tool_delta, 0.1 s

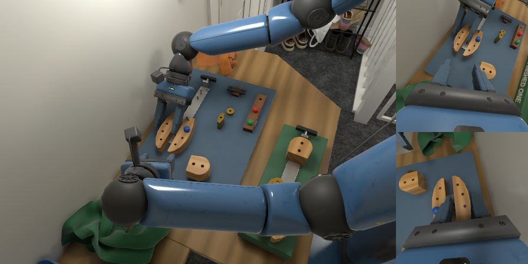R -128 622 463, -30 71 -64, -91 0 42, 45. L -128 562 318, 4 70 71, 100 1 -6, 52. Base. Camera 672, -5 82 57, 100 6 0

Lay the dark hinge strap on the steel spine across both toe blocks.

R499500500500500500505 L500500500 B500500500
